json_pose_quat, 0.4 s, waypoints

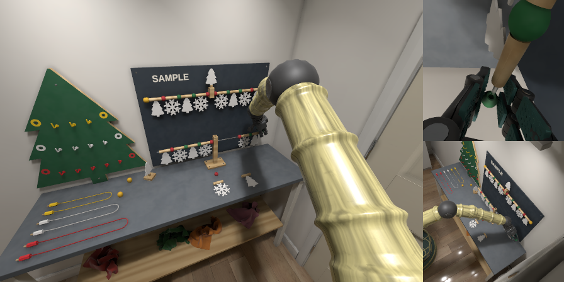R 1047 -434 170, 41 -44 -80, 91 23 34, 22. Base. Head -6 30. Camera 140 -10 654, 86 -9 -50, -10 -99 0
{"arm": {"position": [1.047, -0.434, 0.170], "rotation": [0.313, 0.620, 0.719, -0.036], "gripper": 0.022}, "base": [0.000, 0.000, 0.000], "head": [-0.104, 0.526]}

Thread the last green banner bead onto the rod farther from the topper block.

{"arm": {"position": [1.044, -0.424, 0.170], "rotation": [0.313, 0.621, 0.718, -0.034], "gripper": 0.020}, "base": [0.000, 0.000, 0.001], "head": [-0.106, 0.526]}
